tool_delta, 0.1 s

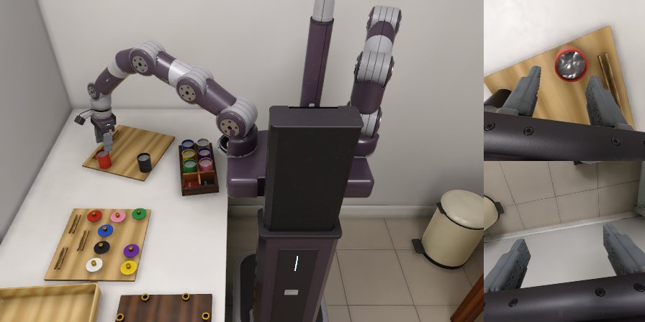R 455 959 1243, 0 100 0, -100 0 -1, 94. L -503 956 1157, -12 99 -12, -64 1 77, 59. Base. Camera 1072, 1 67 74, 100 -1 0

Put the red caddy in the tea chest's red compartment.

R500500500 L512509503499501501500 B500500500
